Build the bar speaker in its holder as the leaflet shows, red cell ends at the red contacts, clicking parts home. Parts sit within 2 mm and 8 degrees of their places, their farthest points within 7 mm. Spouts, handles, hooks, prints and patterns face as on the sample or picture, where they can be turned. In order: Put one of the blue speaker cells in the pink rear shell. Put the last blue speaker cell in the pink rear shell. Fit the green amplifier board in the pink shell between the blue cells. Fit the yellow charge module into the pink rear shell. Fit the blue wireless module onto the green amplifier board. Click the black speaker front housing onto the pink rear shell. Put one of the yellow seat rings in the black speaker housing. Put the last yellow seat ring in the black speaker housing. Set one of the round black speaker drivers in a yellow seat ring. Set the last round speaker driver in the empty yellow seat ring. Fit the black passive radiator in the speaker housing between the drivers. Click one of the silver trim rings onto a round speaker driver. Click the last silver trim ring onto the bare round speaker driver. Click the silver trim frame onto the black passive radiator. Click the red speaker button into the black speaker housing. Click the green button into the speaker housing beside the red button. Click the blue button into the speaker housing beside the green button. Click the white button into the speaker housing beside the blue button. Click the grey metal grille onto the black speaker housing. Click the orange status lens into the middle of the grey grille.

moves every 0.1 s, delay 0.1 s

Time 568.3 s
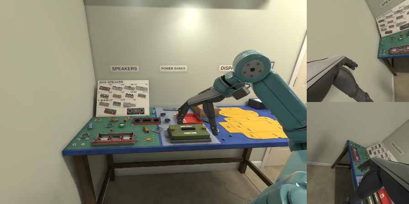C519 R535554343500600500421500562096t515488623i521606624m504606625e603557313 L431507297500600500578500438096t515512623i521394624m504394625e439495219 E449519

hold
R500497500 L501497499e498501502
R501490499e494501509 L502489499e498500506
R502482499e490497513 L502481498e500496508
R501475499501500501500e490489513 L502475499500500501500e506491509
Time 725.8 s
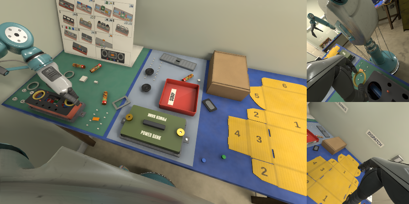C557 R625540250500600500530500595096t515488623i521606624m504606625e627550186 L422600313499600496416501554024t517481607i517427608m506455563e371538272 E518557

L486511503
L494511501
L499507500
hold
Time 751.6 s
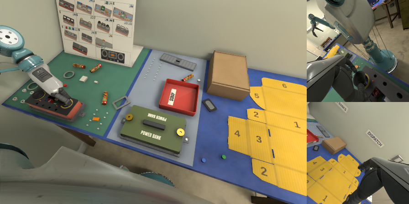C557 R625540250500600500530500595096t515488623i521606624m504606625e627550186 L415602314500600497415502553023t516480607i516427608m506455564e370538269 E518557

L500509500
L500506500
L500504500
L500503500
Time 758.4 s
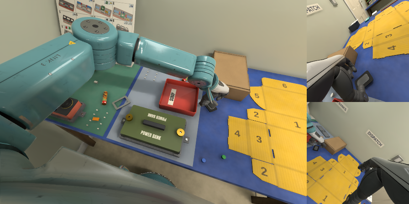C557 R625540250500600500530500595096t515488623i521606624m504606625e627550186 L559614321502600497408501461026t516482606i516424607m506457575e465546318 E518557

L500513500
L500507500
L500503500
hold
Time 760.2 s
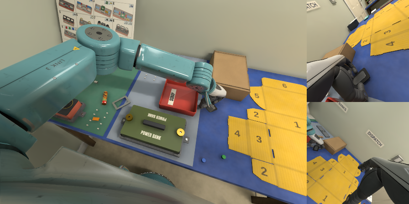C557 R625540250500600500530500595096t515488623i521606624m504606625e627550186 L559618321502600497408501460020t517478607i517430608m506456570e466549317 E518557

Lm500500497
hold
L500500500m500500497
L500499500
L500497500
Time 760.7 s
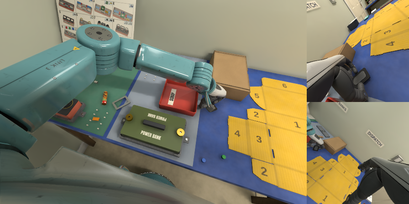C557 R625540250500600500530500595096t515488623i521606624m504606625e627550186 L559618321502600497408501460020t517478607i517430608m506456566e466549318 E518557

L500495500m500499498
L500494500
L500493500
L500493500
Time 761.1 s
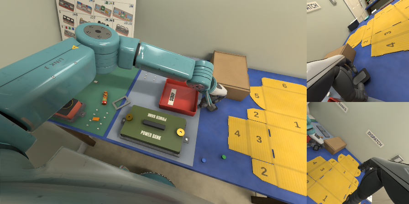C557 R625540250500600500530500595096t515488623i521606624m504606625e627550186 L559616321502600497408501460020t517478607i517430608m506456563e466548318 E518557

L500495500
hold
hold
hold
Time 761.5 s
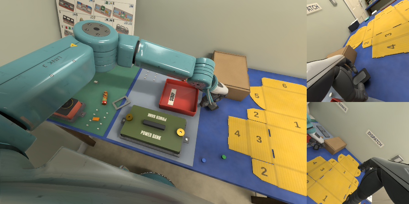C557 R625540250500600500530500595096t515488623i521606624m504606625e627550186 L559614321502600497408501461020t517478607i517430608m506455563e465547318 E518557

L499489501
L497476502e496483504
L489466504500498500500e487476506
L478465505500497500500e476476508
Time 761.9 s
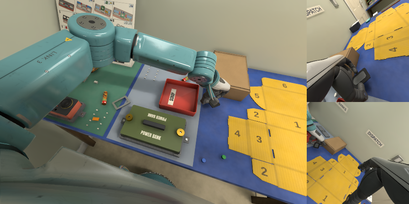C557 R625540250500600500530500595096t515488623i521606624m504606625e627550186 L558608322502600498408501460020t517478607i517430608m506455563e464544319 E518557

L463473507500494500500e462482509
L451486508499492500500e454489508
L445495509499491500500e449494505
L443499508499491500500e446497502
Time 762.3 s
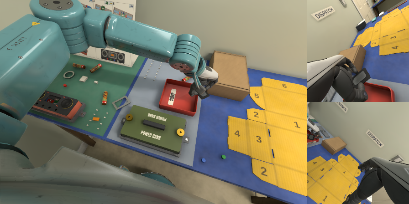C557 R625540250500600500530500595096t515488623i521606624m504606625e627550186 L542598325503600498412501452020t517478607i517430608m506455563e450537322 E518557

L443501508500491500500e446499498
L444501508500491500500e447499494
L444500508499492500500e447499489
L444501506499492501500e447499485
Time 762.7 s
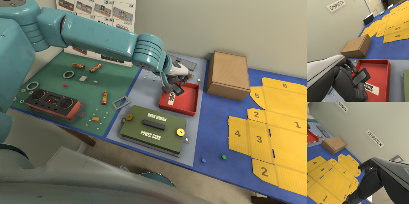C557 R625540250500600500530500595096t515488623i521606624m504606625e627550186 L518598327504600498420502441020t517478607i517430608m506455563e427536321 E518557

L444501505500491501500e449500481
L444501504500491501500e449500476
L443500503499492500500e448500470
L443500502499492500500e449500465
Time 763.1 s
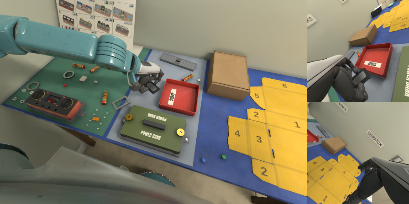C557 R625540250500600500530500595096t515488623i521606624m504606625e627550186 L494599329504600498428502431020t517478607i517430608m506455563e405536313 E518557

L444501501500491500500e452502461
L444500499500491501500e456502457
L444500498499491501500e458503452
L444500497499491500500e462503447
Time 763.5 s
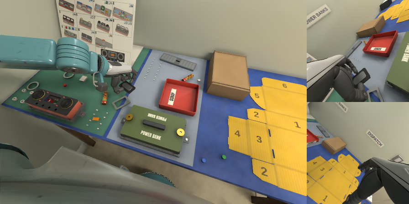C557 R625540250500600500530500595096t515488623i521606624m504606625e627550186 L470598329505600498437502422020t517478607i517430608m506455563e384537296 E518557

L443501496500491500500
L443500495500492500500
L444500494499492500500t501491496
L444500493499491500500
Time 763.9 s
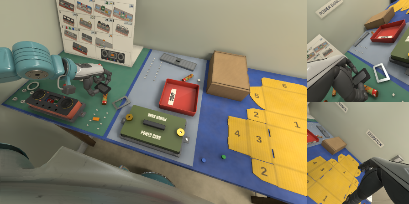C557 R625540250500600500530500595096t515488623i521606624m504606625e627550186 L446599327506600499447502415020t517478607i517430608m506455563e371539272 E518557

L444500492500491501500e490504442
L444501492500491501500e495505445
L445501493500492500500
L447500493499492500500
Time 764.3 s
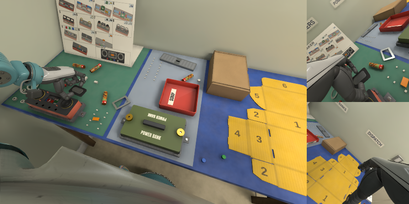C557 R625540250500600500530500595096t515488623i521606624m504606625e627550186 L423598324506600499458502409020t518478607i517430608m506455563e366540248 E518557

L452501494499492500500
L458503494500493500500e504500475
L466506495500495501500e503503480
L475509495500496501500
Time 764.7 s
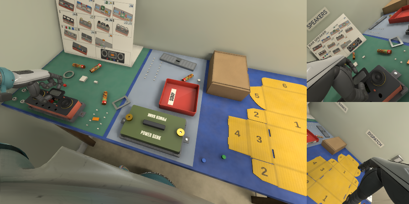C557 R625540250500600500530500595096t515488623i521606624m504606625e627550186 L403599321507600500468502405020t518478607i517430608m506455563e368539233 E518557

L486512496
L494511497
L498507499
hold
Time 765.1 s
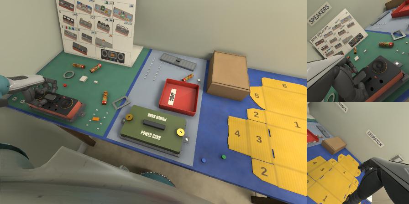C557 R625540250500600500530500595096t515488623i521606624m504606625e627550186 L398604319506600499471501404020t518478607i517430608m506455563e368539229 E518557

hold
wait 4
L500502500500502500500
L500504500500503500500
hold
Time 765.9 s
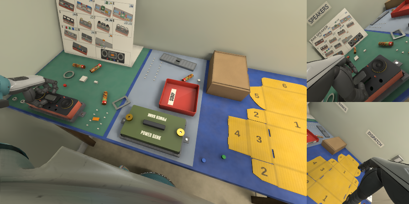C557 R625540250500600500530500595096t515488623i521606624m504606625e627550186 L398604319506600499470501405020t518478607i517430608m506455563e368539230 E518557

hold
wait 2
L500501500
L500502500
L500503500
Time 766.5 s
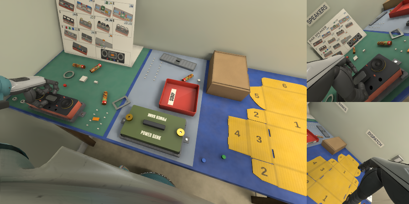C557 R625540250500600500530500595096t515488623i521606624m504606625e627550186 L398605319506600499468501405020t518478607i517430608m506455563e368539230 E518557

L500503500t499492497i501509497
L500503501
L500504500
L500504500
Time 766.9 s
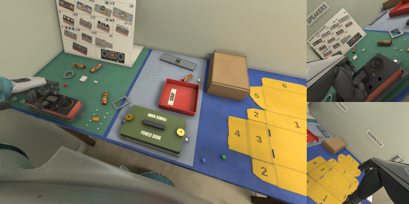C557 R625540250500600500530500595096t515488623i521606624m504606625e627550186 L398606319506600499468501405020t517478607i517430608m506455563e368540231 E518557

L500504500
hold
hold
L500499500
L500496500499499500500
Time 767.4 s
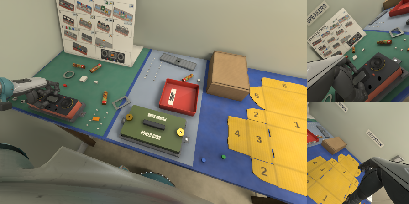C557 R625540250500600500530500595096t515488623i521606624m504606625e627550186 L398607319506600499468501405020t517478607i517430608m506455563e368540231 E518557

hold
L499498500500499500500
L499501500
L499503500
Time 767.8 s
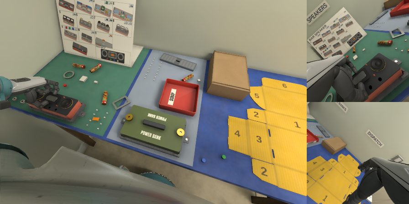C557 R625540250500600500530500595096t515488623i521606624m504606625e627550186 L398606319506600499470501405020t517478607i517430609m506455563e368539231 E518557

L500504501
L500503501
L500502500
hold
hold
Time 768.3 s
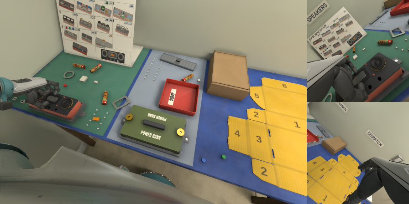C557 R625540250500600500530500595096t515488623i521606624m504606625e627550186 L398607320506600499470501405020t517478607i517430608m506455563e368539231 E518557

L500501500t500496498i501505498
L500500499t500500501i500501500
Lt500501500i500499500
Lt500502500i500498500
L500500500t500503500i500497500
L500499500t499504500i499496500
L500494500i499494500m500501504
L500490500i499496499m500501507
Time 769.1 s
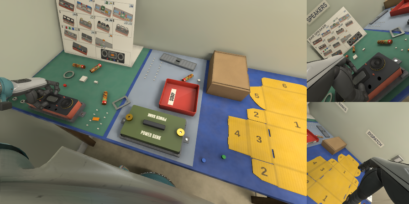C557 R625540250500600500530500595096t515488623i521606624m504606625e627550186 L398607319506600499470501405025t517481607i517427608m506455563e368539231 E518557

L500485500m500502507e501502495
L500482500m500500506
L500482500m500500505
L500486500
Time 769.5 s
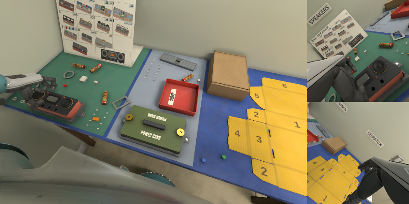C557 R625540250500600500530500595096t515488623i521606624m504606625e627550186 L398601319506600499470501405027t516483607i516423607m506457571e368539229 E518557

L500492500
hold
hold
hold
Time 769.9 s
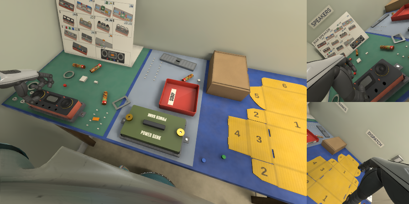C557 R625540250500600500530500595096t515488623i521606624m504606625e627550186 L398597319506600499470501405027t516483607i516423607m506457574e369539228 E518557

Lt500500501i500499502m500500501
Lt501504508i500493511m499499512
Lt502514515i502482516m499486534
Lt500524515i505476514m499463547
Lt500524508i507481506m501442537
Lt498515502m501451518
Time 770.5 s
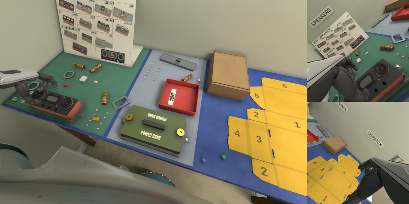C557 R625540250500600500530500595096t515488623i521606624m504606625e627550186 L398597319506600499470501405056t518496622i518404624m505445608e369539228 E518557

Lt498507499i504497499m501469503
hold
hold
Lt500501500
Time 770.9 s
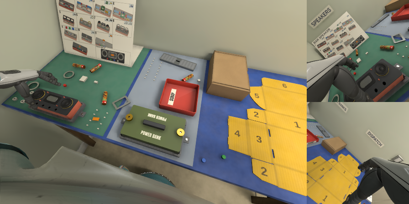C557 R625540250500600500530500595096t515488623i521606624m504606625e627550186 L398597319506600499470501405096t515511623i524397625m506395626e369539228 E518557

Li500497499
hold
L499498505500498500500t500490501i500504500m500506499
L498494514500496500500t500488502i500511501m500511500
L497493526500495501500t500488501i500511500m500512500
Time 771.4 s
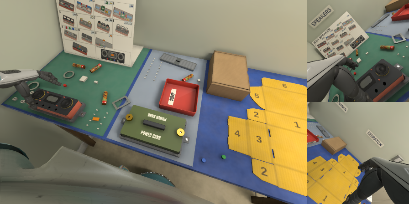C557 R625540250500600500530500595096t515488623i521606624m504606625e627550186 L398597320506600499471501404096t515510624i524397625m506395625e368538229 E518557

L496495539500493501500t500488500m500513500
L494497548500491501500t500490500i500506499m500512500e496502545
L493499552500491501500t500490500i500510500m500511500e499503549
L493500553500491501500t500497500i500504500m500502500
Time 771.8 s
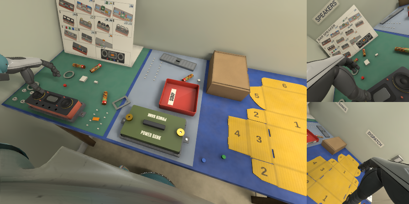C557 R625540250500600500530500595096t515488623i521606624m504606625e627550186 L396595335505600499480500402069t515494625i524409625m506411625e366538243 E518557

L494502553500491501500m500501500
L494506548501491501500t500498500i500503500m500502500
L495514539501493501500t500497500i500503500
L496521527500495501500t500499500i500501500
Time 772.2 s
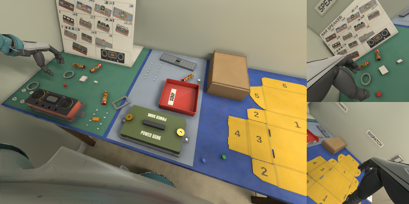C557 R625540250500600500530500595096t515488623i521606624m504606625e627550186 L393596356504600499493499400060t515491625i524414626m506415625e368538264 E518557

L497524515t500499500i500501500
L499521507t500494500i500503500m500504500
L499516502t500499500i500501500m500501500
L500511500t500494499i500503499m500504499
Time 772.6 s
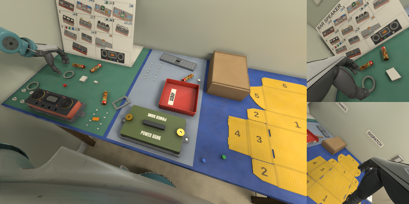C557 R625540250500600500530500595096t515488623i521606624m504606625e627550186 L392604364504600499497499400055t515488625i524417626m506418625e371538273 E518557

Lt500503500i500499500m501499500
Li500499500
Lt500504500i500499500
Lm500499500
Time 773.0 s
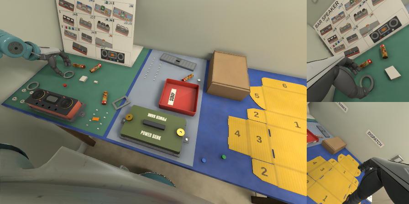C557 R625540250500600500530500595096t515488623i521606624m504606625e627550186 L392607364504600499497499400053t515487625i524418625m507419625e371538273 E518557

hold
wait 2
L499504500
L499509500
L500512500
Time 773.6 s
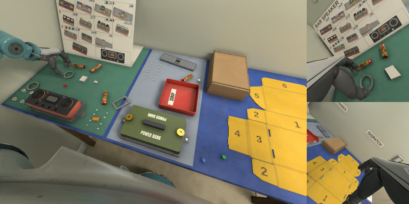C557 R625540250500600500530500595096t515488623i521606624m504606625e627550186 L391608364504600499497499400055t515488624i524418625m507418625e371538273 E518557

L500511500
L500509500
L500507500
L500504500
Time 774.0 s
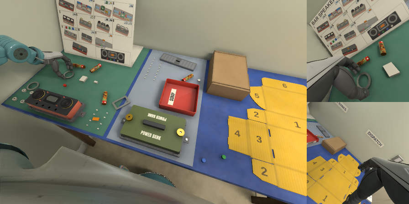C557 R625540250500600500530500595096t515488623i521606624m504606625e627550186 L391613364504600499497499400055t515488624i524418625m507418625e372539275 E518557

hold
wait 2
Lt500495500i500505500m500505500
hold
Lt500495500i500505500m500505500
